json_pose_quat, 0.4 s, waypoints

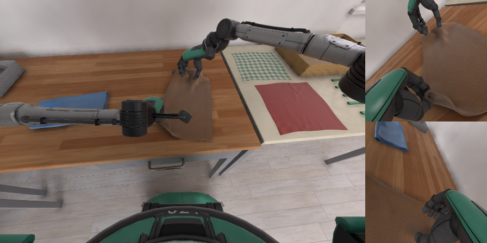R 616 -29 896, 2 6 -100, 44 90 6, 40, tips 15 19 124, 21 74 125, 4 74 125, -13 75 122, -28 77 109. L 412 82 862, 9 2 -100, -100 0 -9, 1, tips 15 -43 122, 23 -59 125, 4 -59 125, -13 -54 122, -27 -55 110. Base. Head 0 49. Camera 138 -3 1267, 55 0 -84, 0 -100 0
{"right": {"position": [0.616, -0.029, 0.896], "rotation": [0.006, 0.224, 0.974, 0.030], "gripper": 0.040, "thumb": [0.015, 0.019, 0.124], "index": [0.021, 0.074, 0.125], "middle": [0.004, 0.074, 0.125], "ring": [-0.013, 0.075, 0.122], "little": [-0.028, 0.077, 0.109]}, "left": {"position": [0.412, 0.082, 0.862], "rotation": [0.038, -0.707, 0.706, -0.025], "gripper": 0.001, "thumb": [0.015, -0.043, 0.122], "index": [0.023, -0.059, 0.125], "middle": [0.004, -0.059, 0.125], "ring": [-0.013, -0.054, 0.122], "little": [-0.027, -0.055, 0.110]}, "base": [0.000, 0.000, 0.000], "head": [-0.001, 0.850]}

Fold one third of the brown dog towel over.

{"right": {"position": [0.614, -0.028, 0.897], "rotation": [0.006, 0.224, 0.974, 0.029], "index": [0.021, 0.073, 0.125], "middle": [0.004, 0.075, 0.126], "little": [-0.028, 0.078, 0.109]}, "left": {"position": [0.411, 0.084, 0.862], "rotation": [0.037, -0.707, 0.706, -0.026], "gripper": 0.000, "thumb": [0.019, -0.068, 0.109], "index": [0.020, -0.041, 0.118], "middle": [0.004, -0.050, 0.122], "little": [-0.027, -0.056, 0.110]}, "base": [0.000, 0.001, 0.000], "head": [-0.003, 0.848]}
